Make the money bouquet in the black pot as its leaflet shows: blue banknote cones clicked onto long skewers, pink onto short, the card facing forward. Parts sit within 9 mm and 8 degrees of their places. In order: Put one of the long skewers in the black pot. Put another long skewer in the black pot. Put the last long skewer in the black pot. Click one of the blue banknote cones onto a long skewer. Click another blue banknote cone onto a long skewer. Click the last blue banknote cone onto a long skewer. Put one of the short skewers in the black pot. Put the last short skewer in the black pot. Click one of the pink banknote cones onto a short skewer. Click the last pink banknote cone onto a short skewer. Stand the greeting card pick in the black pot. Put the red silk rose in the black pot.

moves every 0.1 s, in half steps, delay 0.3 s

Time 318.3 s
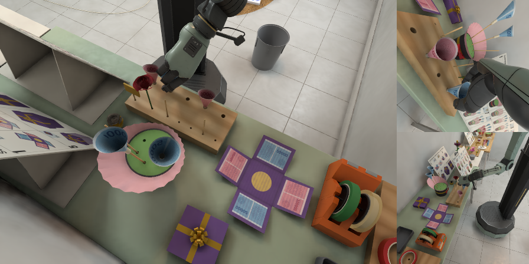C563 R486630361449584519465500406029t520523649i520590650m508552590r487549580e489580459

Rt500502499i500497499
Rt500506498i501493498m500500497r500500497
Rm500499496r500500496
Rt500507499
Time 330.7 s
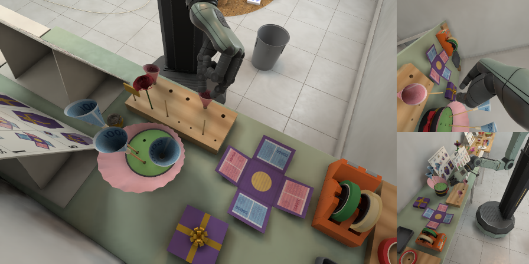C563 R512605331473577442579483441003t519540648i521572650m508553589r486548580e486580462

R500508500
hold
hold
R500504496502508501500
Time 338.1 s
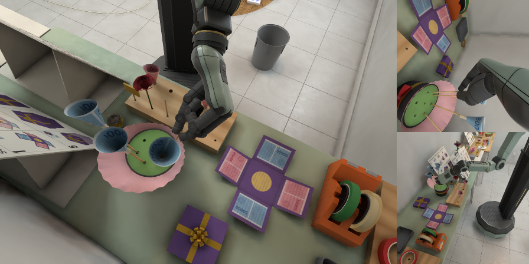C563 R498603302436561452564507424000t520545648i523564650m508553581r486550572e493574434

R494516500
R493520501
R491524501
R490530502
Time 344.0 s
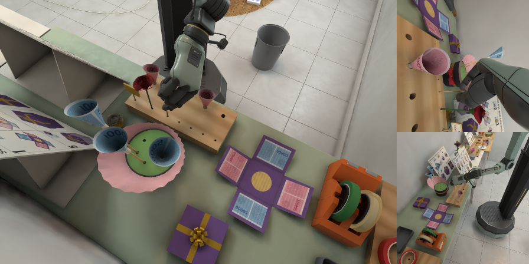C563 R485625337438576479515486402004t519539648i521573650m508552590r486549580e487580461

hold
Rt500501500i500498500
Rt500504500i500495500
Ri500495500
Rt500504500i501494500
Rt500504500i501494500
Ri501495500
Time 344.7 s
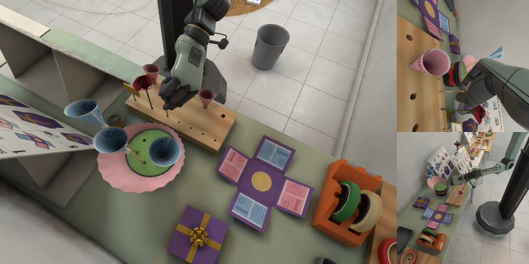C563 R485625337438576479515486402002t519541648i521571650m508552590r486549580e487580461

Rt500504500
Rt500502499i500495498m500500499r500500499
Rt501504499i501494498m500500496r500500496
Rt501506498i501494498
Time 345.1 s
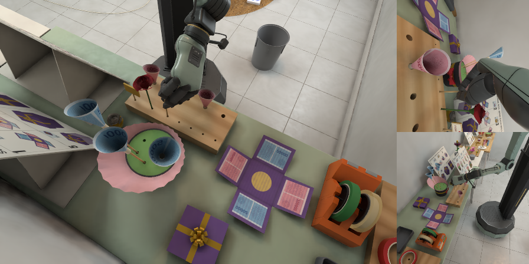C563 R485625337438576479515486402000t519545649i522565651m508552590r486549580e487580461

Rm500500496r500500496
R500498500i501494498m500500496r500500497
R500492500r500501497
R502484501t501505499m500500497r500501497
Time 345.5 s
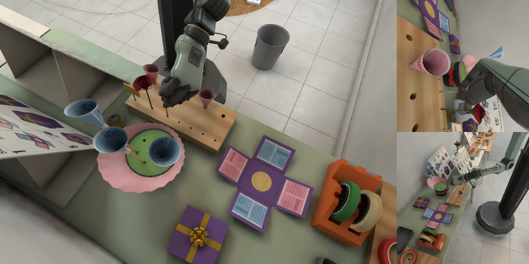C563 R485625337438576479515486402000t519545649i522563650m508552586r486549576e487580461

R502472501
R500464500
R496458498499500497500
R494450493497500497500
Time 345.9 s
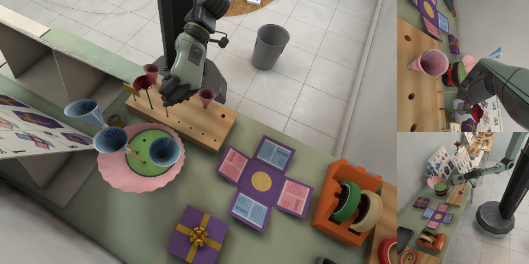C563 R485624337438576479515486402000t519545649i523563650m508553582r486550573e487580461

R486440486493500495500
R477432477490500492500
R468434472487500490500t500503499
R464444468485500489500t500504499i500496499
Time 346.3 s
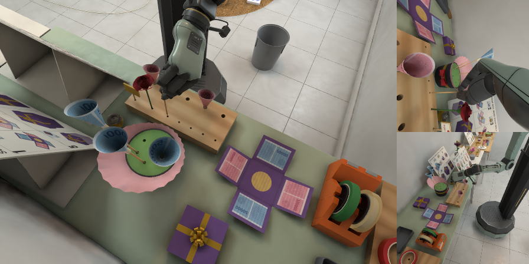C563 R485614337439576478515484402000t519545649i523563650m508552581r486550572e487580461

R461460464485500489500m500500499
R459478464485500489500
R459498464485498489500
R458512465485498489500
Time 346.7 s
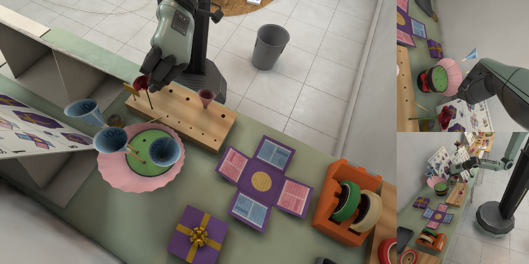C563 R479600330445578471514474404000t519546649i523561650m508552581r486550572e487580459

R464520472489500491500t501503499i501497499m500500501
R476520479492500494500r500500501
R487512488
R497504497498500499500i500497499
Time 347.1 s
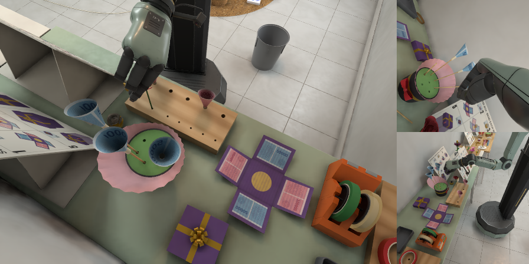C563 R470599322452579462512463408000t519546649i523561650m508552580r486550572e486579456

Rm500500501
hold
R499498502r500500501
R492486508502500496500t500502499i501500500m500500502r500499502
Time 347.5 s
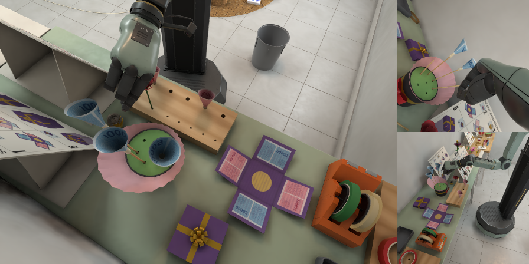C563 R467602319455579459510459409000t519546649i523561650m508553581r486550572e485579455

R483470515503500493500t500499500i499504501m500500505r500499505
R474454522505502489500t500498500i499507500m500500507r500499506
R469444528508504486500i499506500
R464434530509504484500t500499500
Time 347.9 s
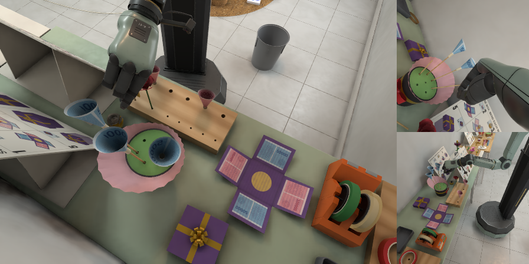C563 R466599320456580460510460409000t519546648i523562650m508552583r486549574e485579455

R461428532509506484500
R464434530508506486500
R468444526509504489500
R475456520506502490500
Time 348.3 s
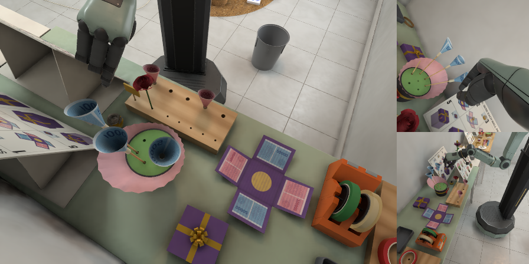C563 R459587326464587465503464407000t519544649i522568650m508552589r486548579e483579455

R481468514506502492500
R491484507
hold
R500500500
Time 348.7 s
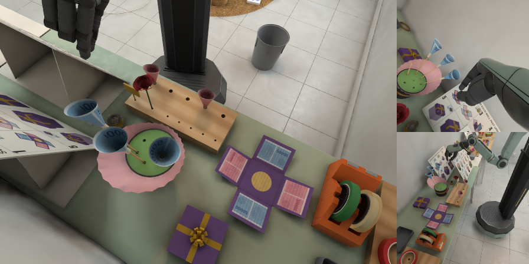C563 R453576332471591470498468405000t519544648i522569650m508552590r486548579e481578450

hold
hold
Rt500494502i499508502
Rt500477504i498527503
Rt500458502i498544500
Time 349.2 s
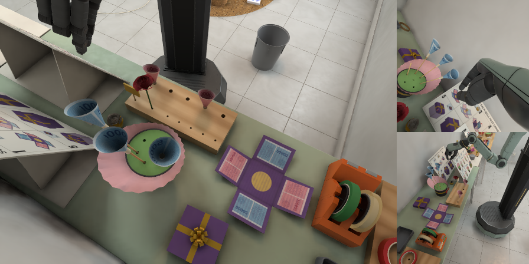C563 R452574332472592471497469405000t519544648i522569650m508552590r486548579e480578448

Rt501453497i499545496
Rt501466495i500530495
hold
Ri500503499
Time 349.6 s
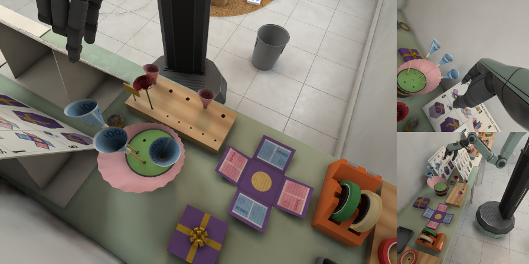C563 R452574332472592471497469405047t519512652i520604653m508552590r486548579e480578448

hold
Rt500505501i500498501
R501504503t500509501i500495501
R500508504501502498500t500511501i500492502
R500512506502502496500t500511500i500491501
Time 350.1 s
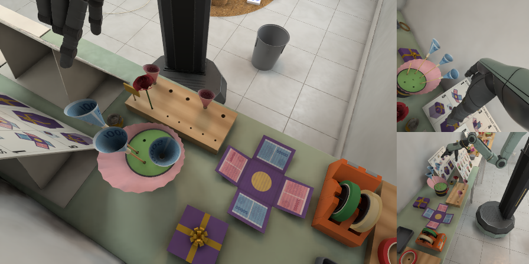C563 R452574332472592471497469405082t520488648i520625648m508552590r486548579e480578448

R500514506502500496500t499511500i499490500
R500516504502500496500t499511500i499490500
R500518504502502494500t500509497i500491500
R500520506502502494500t501510490i501490496
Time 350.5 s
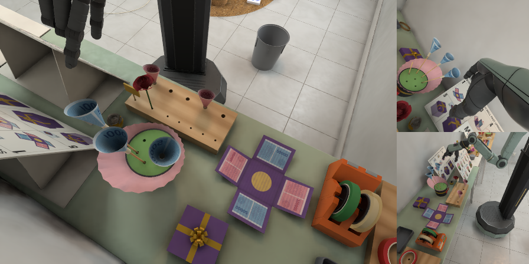C563 R452576333474592472496470405062t520502649i520614651m508552590r486548579e480578449

R500522506504502495500t502510484i501490491
R500524506505502493500t501508485i501491487
R500526504503502493500t501506489i502492484
R499530502502502494500t501507495i502492489
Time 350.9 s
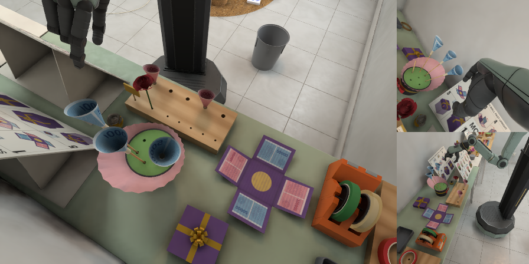C563 R452580335477594474494472404041t520516643i520600648m508552590r486548579e480578451

R499532502502502494500t501509498i502491495
R500530500503500493500t500509499i501490499
R499532497503500493500t500506500i501490500
R498532495502502494500i501490500
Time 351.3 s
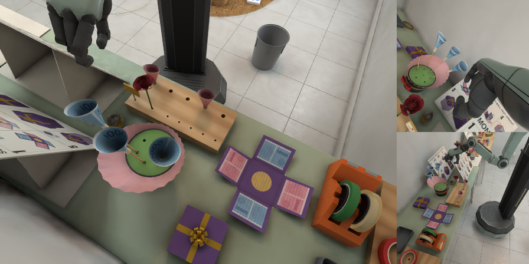C563 R452587336481595477491475404026t522526629i522588631m508552590r486548579e480579452

R500532494502502494500t500504500i500495500
R500532494502502494500t500507500i500496500
R499532491504502495500t500498499i500498499m500500499r500500499
R499530491504502495500t500497500i500499500m500500501r500500501
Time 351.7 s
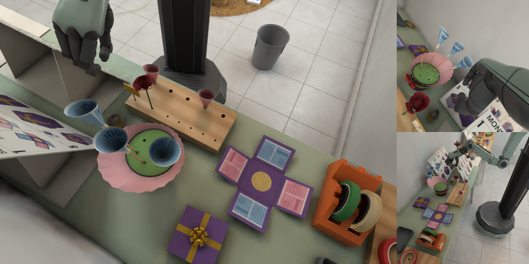C563 R452594335486597479489477403012t522533629i524575631m508552590r486548579e480579453

R499528491502500494500t500499500i500499500m500500501
R499528493500500496500t500503500r500500501
R500526494501502498500t500505500
R502524496501502498500t500501500i500499500m500500499
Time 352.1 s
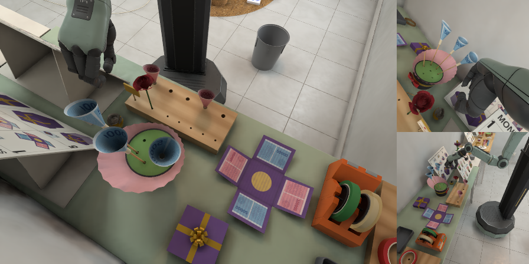C563 R452601333489598482487481403010t522534629i524574630m508552590r486548580e480579452

R502522496501500498500t500502499i500497499m500500497r500500497
R499524497t500501500i500499500m500501500r501500500
R499524497i500499500m500500501
R500524500t500501500i500501500r500500501
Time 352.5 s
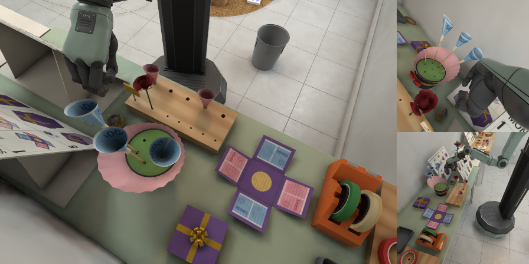C563 R453607332491598483486482403006t522538629i524573631m508552589r486548580e480579452

R500522500t500501500i500501500
R500522500
R500522500501500498500
R500520500
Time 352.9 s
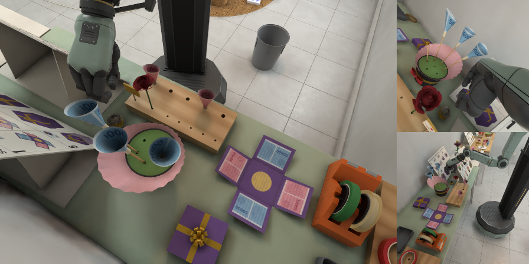C563 R452612332492598483486482403004t522539628i524572630m508552589r487548580e480579452

R500518500
R500518500
R500516500
R500516500
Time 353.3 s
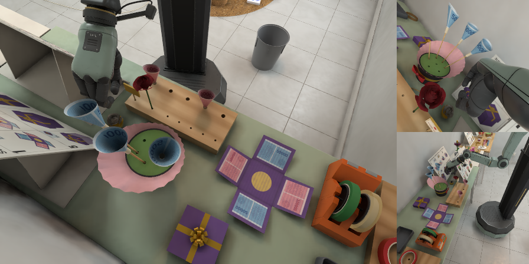C563 R452617331493598484486483403004t522539629i524573630m508552590r487548580e480579453

R500516500
R500516500498500499500
R500516500
R500516500
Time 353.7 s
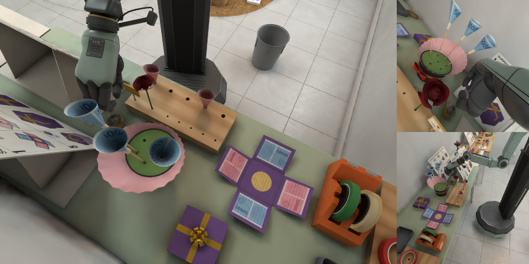C563 R453621331492598484486483402004t522539629i524573630m508552590r487548580e480579453

R500514500
R500512500501500498500
R500508500
R500504500
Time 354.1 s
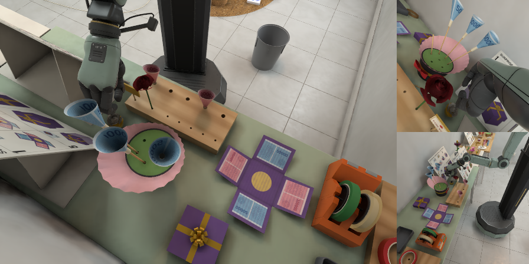C563 R452624331493598483486482403004t522539629i524573630m508552590r487548580e480579454

hold
hold
hold
R501516498500498500500
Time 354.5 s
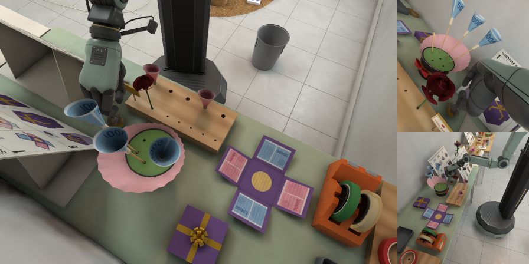C563 R453626331494598483486483403004t522539629i524573630m508552590r487548580e480579454

R501536498501496498500
R501544498500496496500
R500542496500496496500
R502540494500494496500
R505538493500492496500
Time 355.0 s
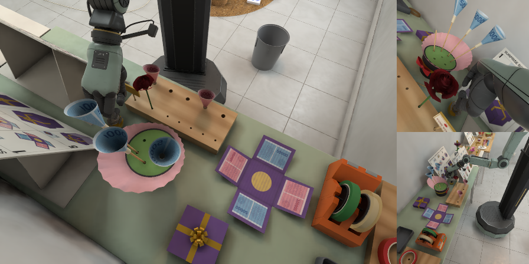C563 R453630331494598484487483402004t522539629i524573630m508552590r487548580e480579453

R505536493502492496500
R502532494502494496500
R503528493501494498500
R506528492503494499500
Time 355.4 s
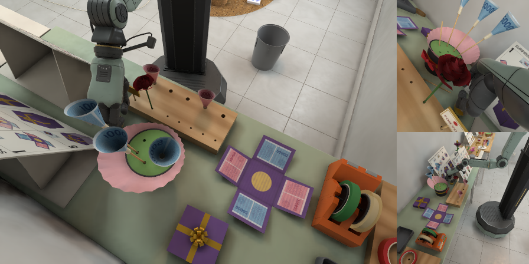C563 R454639330499599483491483402004t522539629i524573630m508552590r487548580e479578451

R506526492503494499500
R504522491503494499500
R502520490503494497500
R504518491505494498500
